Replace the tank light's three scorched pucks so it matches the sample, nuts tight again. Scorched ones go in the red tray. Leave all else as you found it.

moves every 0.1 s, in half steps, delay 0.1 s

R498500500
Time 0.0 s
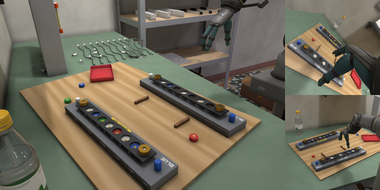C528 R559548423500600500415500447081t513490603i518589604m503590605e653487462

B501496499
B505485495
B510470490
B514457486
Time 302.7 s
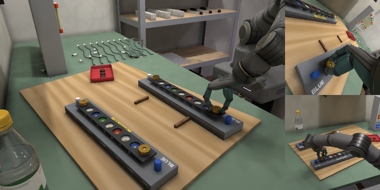C528 R553584387499600500419500559021t511521605i518555606m503555606e618515437

R498498502500570498500
R498498502500566498500t504519495i500487496m501492497
R500498504500546498500t505521493i500486495m501491496
Rt506523493m501490496
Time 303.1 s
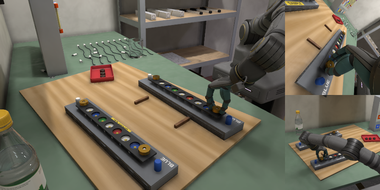C528 R552584387500600500451500587021t510521605i518554605m503555606e609526431

R502498504500506500500
R500498502t508523493
hold
hold
R502498502500496500500t506518495i498491497m500492497
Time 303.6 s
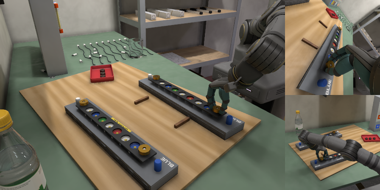C528 R553584387500600500460500592020t509521605i519552605m504555606e607529431

R506498502500492500500t502506499i499497499m500497499
R506498502500482500500t500499500i500501500m500501500
R504498502500470500500t500499500i501501500m500501500
R500498500500446500500t500498500i501501500m500502500
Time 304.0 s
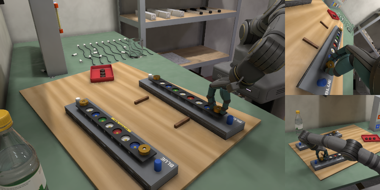C528 R553584387500600500455500590023t509520605i518554605m504556606e609527431

R500498500500422500500t500498500i500502500m500502500
R500498500500406500500t501495500i500506500m500506500
R500498502500400500500t502497500i499506500
R500498500500400500500t503499500m499503499
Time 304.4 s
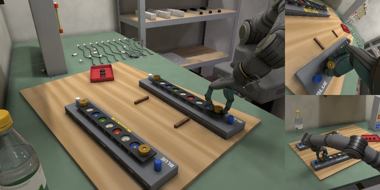C528 R554584387500600500422500563029t509517605i519557605m504559606e617516436

R500500500500400500500i499502500
R500500500498402500500t502501500
R500500500498406500500
R500498500498436500500t501501500
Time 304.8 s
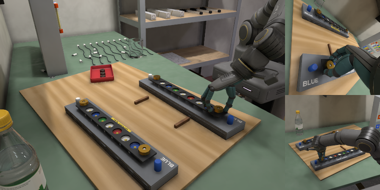C528 R554584387500600501400500505033t512516605i518561605m503562605e620504447

R500498500500468500500
hold
hold
hold
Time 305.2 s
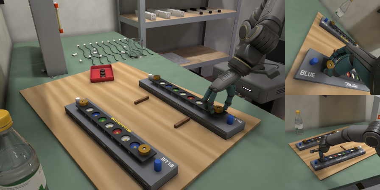C528 R554584387500600500403500476033t513517605i518561605m503562605e619499452

R498500502498506500500t500506500i500495500m500495500
R500500504498510500500
R500500504500518500500t500503500i500495500m500495500
R498500502500528500500t500499500i500495500m500495500
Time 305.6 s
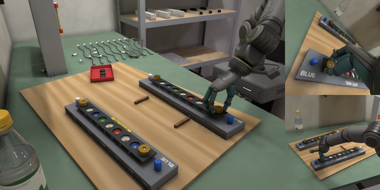C528 R554584387500600500402500480026t513520605i518557605m503558605e619500452

R496500500500542500500i500497500m500495500
R498500500500552500500i499500500m500495500
R498498502500558500500t501507499i500497499m500499499
R500498502500560500500t501515496i499492497m500497498
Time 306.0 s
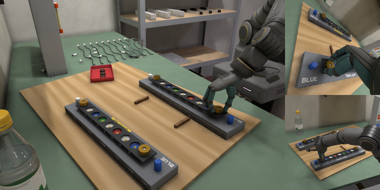C528 R554584387500600500400500506025t512518605i518555606m503555606e621503448

R500498502500560500500t502521494i500487496m501494497
R498500504500560500500t502516496i499490497m500494498
R498498504500560500500t504516496i499489497
R498498504500558500500t506518495i499489496m500493497
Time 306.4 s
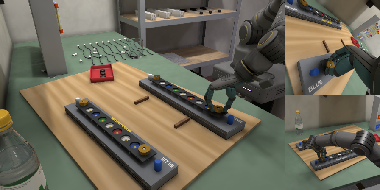C528 R554584387499600500410499543021t509521604i518554605m503555605e621510441

R498498502500540498500t508520494i499488496m501492497
R498498502500520498500t508521494i499488496m501491497
Rt507521493m500491496
Ri499490496
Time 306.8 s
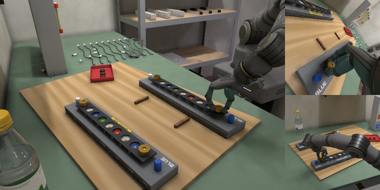C528 R554584387500600500421500562019t510522604i519551605m504556605e618515436

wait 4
R498496504t507520493m501490496
hold
hold
hold
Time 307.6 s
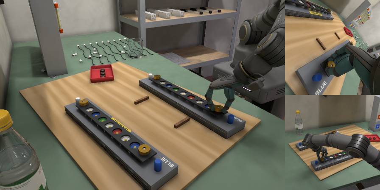C528 R554584387500600500421500562019t512522604i519551604m504556605e618515437

Rt505516496i499493498m500493498
Rt502505499i499497499m500497499
Rt500499500i500501500m500501500
R498496500t500499500i500501500m500501500
R500496500t500499500i500502500m500502500
R500492502t500498500i500502500m500502500
R500480502t501495500i500507500m500505500
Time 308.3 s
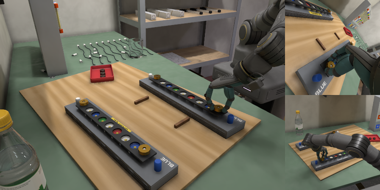C528 R554584387500600500421500562023t511520604i519553605m503558606e618515437

R498460502t501492500i500512500m500509500
R498430500i499511500m500507499
R498406502
R498390502m500501500
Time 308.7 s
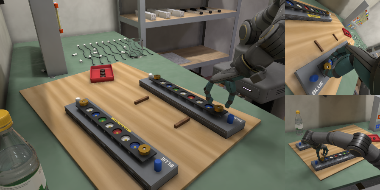C528 R554577387500600500422500562039t512513604i519564605m503566605e617513438

R498390502
R500408502
R500434502
R500464502
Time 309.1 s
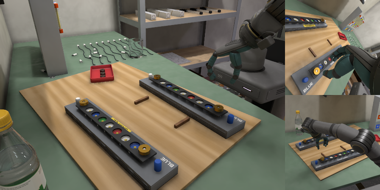C528 R554558387500600500422500562042t512512604i518566605m503567605e616509441

hold
hold
hold
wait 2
R498500500
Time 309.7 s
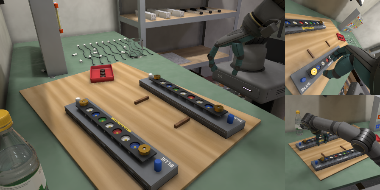C528 R554554387500600500422500562042t512512604i518566605m503567605e616509441

hold
hold
R498500502
hold
hold
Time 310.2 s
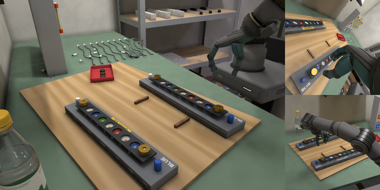C528 R554554387500600500422500562042t512512604i518566605m503567605e615509441

hold
hold
hold
hold
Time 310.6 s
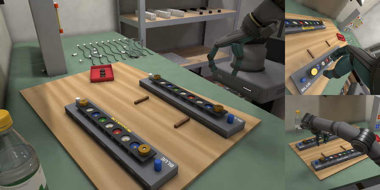C528 R554554387500600500422500562042t512512604i518566605m503567605e615509441

done
